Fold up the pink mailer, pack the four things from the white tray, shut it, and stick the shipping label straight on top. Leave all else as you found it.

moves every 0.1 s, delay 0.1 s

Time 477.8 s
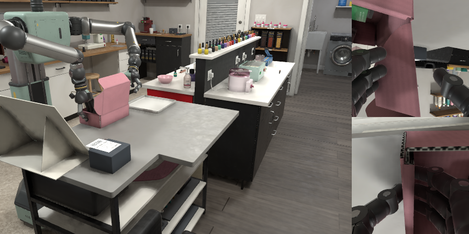C521 R389641597516598492545500589004t500487644i523510646m500508646r477507645e334538554 L435617637495553415600500494056t500537645i523464647m500464646r477453647e417544763

hold
L500500500500499500500
L502500503500497500500r500505500
L504500507500494500500
L504499508500493500500r500504500
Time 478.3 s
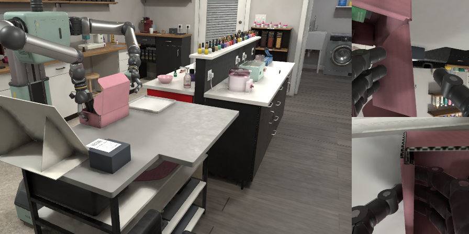C521 R389641597516598492545500589004t500487644i523510646m500508646r477507645e334538554 L436617639500553415600500500056t500537645i523464647m500464646r477457647e417544765

L504499509500493500500r500499500
L504499508500492500500r500498500
L505499509500491500500
L504499511502492500500r500498500
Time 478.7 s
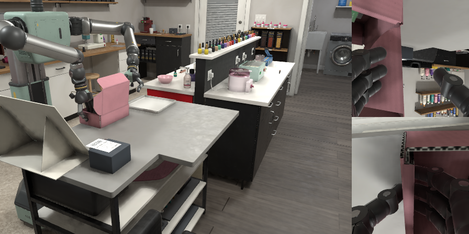C521 R389641597516598492545500589004t500487644i523510646m500508646r477507645e334538554 L439617643510553416599500512056t500538645i523464647m500464646r477456647e415545769

L502499514505492501500r500499500
L494497517509493502500r500501500
Re502504501 L485495519513494503500r500502500e498481505
L480494521516494504500r500503500
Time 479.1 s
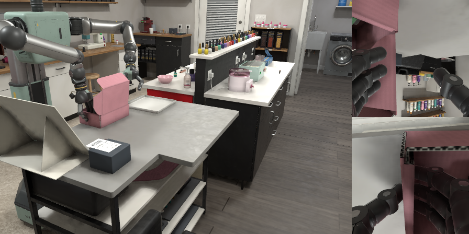C521 R389641597516598492545500589004t500487644i523510646m500508646r477507645e334538554 L437616650516563424598501521056t500538645i523464647m500464646r477456647e413540773

L479495521517494504500r500503500
L480495521516494504500r500503500
L482495520515495504500r500503500
L489497512510497502500r500503500
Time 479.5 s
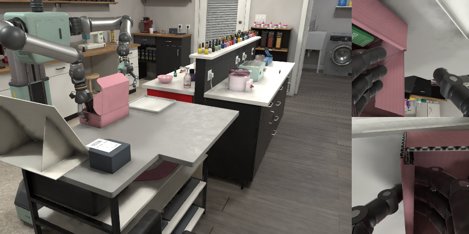C521 R389641597516598492545500589004t500487644i523510646m500508646r477507645e334538554 L429614660518579442596500529056t500538645i523464647m500464646r477459647e413532773

Lr500503500
Lr500503500
L499500500r500503500
Lr500503500
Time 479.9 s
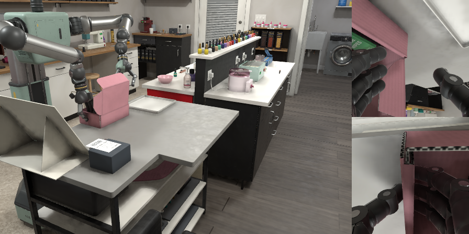C521 R389641597516598492545500589004t500487644i523510646m500508646r477507645e334538554 L428614661518582445595500530056t500538645i523464647m500464646r477463647e413531772

hold
hold
L498499500
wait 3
L494503496504494503500t500497500i500503500m500503500r500504500
